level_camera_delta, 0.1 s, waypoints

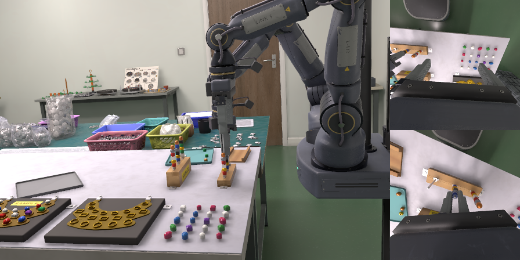R 71 351 1295, 0 100 0, 25 0 -97, 13. L 65 218 1069, 0 100 0, -20 0 -98, 110. Base. Camera 1297, -2 21 98, 100 8 0

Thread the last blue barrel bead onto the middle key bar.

R500500500500501500510 L500500501500500500500 B500499500
